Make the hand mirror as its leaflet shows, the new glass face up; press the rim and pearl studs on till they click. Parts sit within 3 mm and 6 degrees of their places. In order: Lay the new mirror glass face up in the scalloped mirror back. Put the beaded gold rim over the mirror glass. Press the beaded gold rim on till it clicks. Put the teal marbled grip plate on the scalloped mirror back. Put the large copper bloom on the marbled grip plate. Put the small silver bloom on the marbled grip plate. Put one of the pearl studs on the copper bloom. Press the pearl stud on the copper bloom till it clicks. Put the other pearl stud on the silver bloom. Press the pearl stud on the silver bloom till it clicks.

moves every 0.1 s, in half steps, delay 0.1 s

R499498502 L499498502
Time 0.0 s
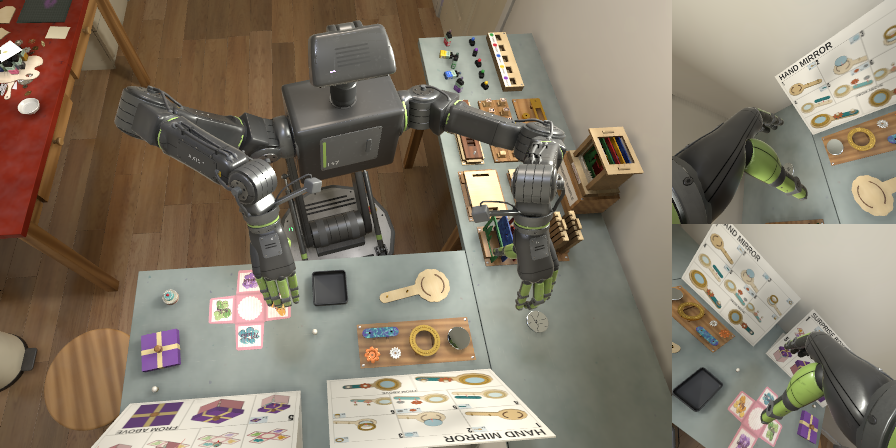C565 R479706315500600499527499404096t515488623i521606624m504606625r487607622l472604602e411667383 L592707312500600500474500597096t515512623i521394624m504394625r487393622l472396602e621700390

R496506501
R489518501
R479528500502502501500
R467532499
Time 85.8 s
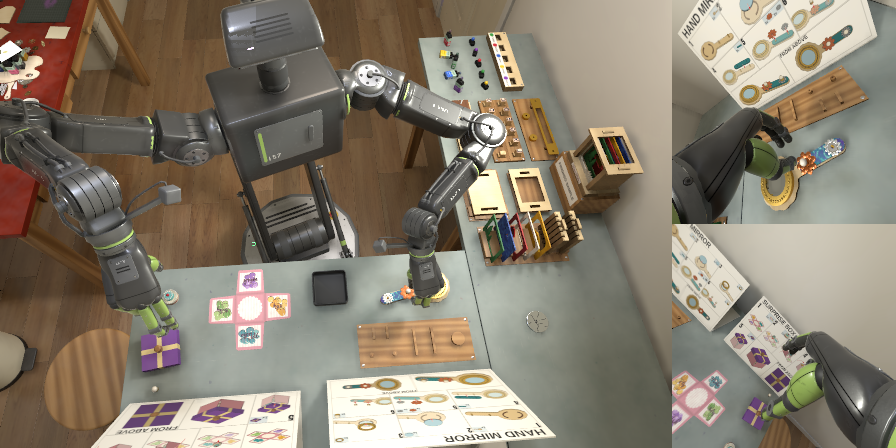C565 R429682295500600500531500405092t515493624i523598626m506601625r490540566l478539560e363655364 L557769323500600501474499597020t515471625i524435625m506436625r490460566l478461559e597716408

R486562492499532502500t500512500i500489500m500488500 L555450520498490499500
R482574489499536502500t500513500i500489500m500488500 L568438525500490500500e518462547
R481576486498536499500t500513500i500489500m500488500 L573432527501490502500
R477578485498538499500t500511500i500488500m500488500 L575430527499488502500
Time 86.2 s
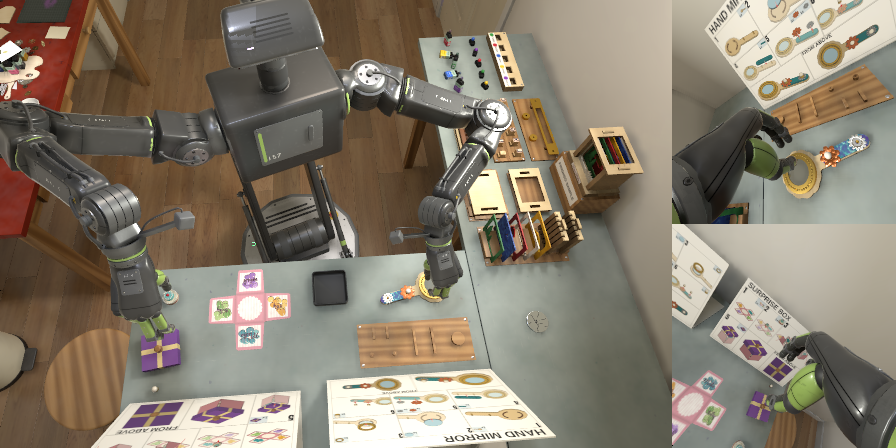C565 R426695293500600500510500401059t515509624i524582626m506585625r490540566l478539560e363656364 L568759327500600500468500595020t515471625i524435625m506436625r490460566l478461559e600710416

R475578485500540500500t500510500i500489500m500488500 L577430530500486500500
R472572482500538500500t500509500i500494500m500495500 L575430529500488500500
R467570476500538500500t500502500i500497500m500495500 L577428528500488500500
R462566473499538502500t500503500 L577430528500488500500
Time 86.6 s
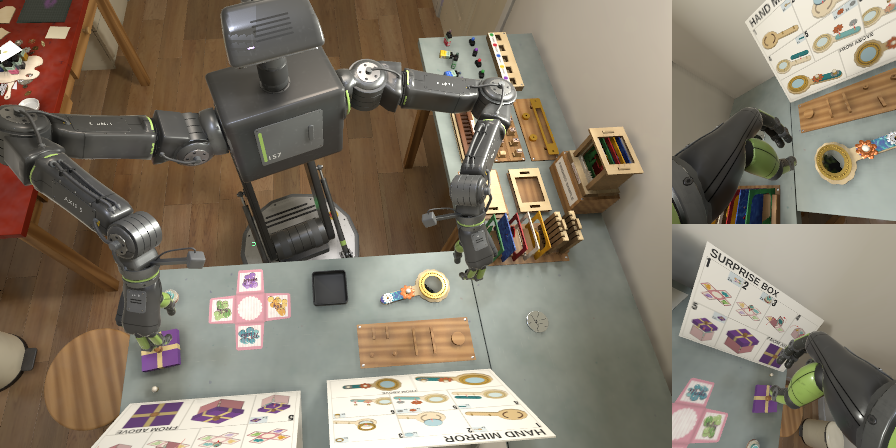C565 R421712288500600500482500402033t515522624i524569626m506571625r490540566l478539560e365656360 L584744333500600500460500592020t515471625i524435625m506436625r490460566l478461559e603704427

R457562469499540502500t500506499i499495499m500496499r500500499l501500499 L577430530500488500500
R459562470498538499500t500502500i500499500m500499500r501500500 L575430527501488498500
R458564472498538499500r501500500 L575430527501488498500
R460566474500538500500r500500501 L575430529500488500500
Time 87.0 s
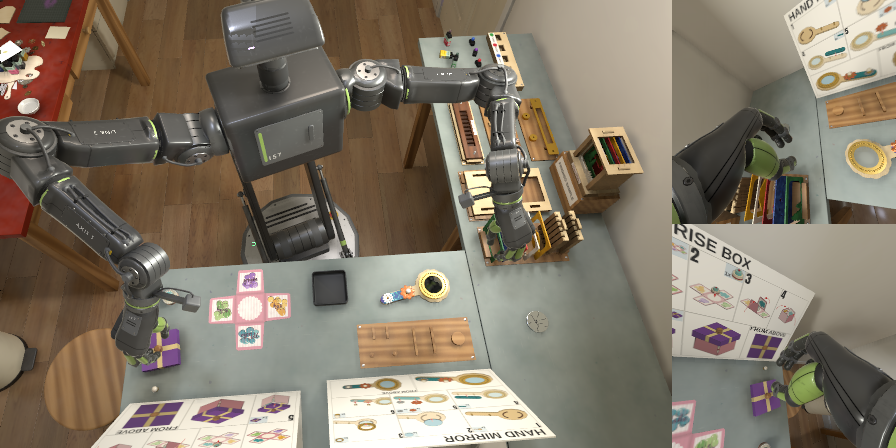C565 R412727282500600500454500411025t515527624i523566625m506568625r490540566l479539559e369656354 L601730339500600500452500588020t515471625i524435625m506436625r490460566l478461559e603700434

R463568475499540502500i500501500r499500500 L574430531500488500500e499478512
R465570476499540502500 L574434533500488500500
R467570476500538500500 L569438534500490500500
R467570476498538499500 L558448531501492498500
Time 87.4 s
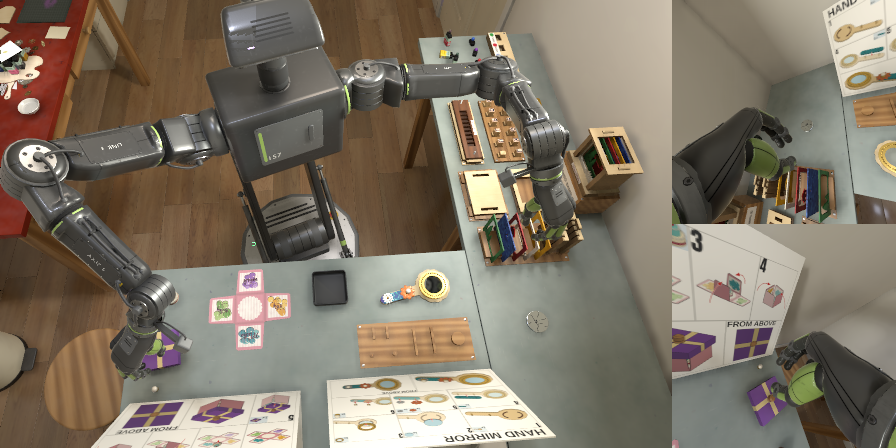C565 R404742275500600501430500428028t515525624i524568626m506568625r490540566l479539559e375659344 L618715345500600500444500583020t515471625i524435625m506436625r490460566l478461559e603696437

R467572478498538499500 L548454530501492498500
R467574478500538500500 L539462525500492500500
R472572482500538500500 L529472521500494500500
R479572488499536502500 L520480516
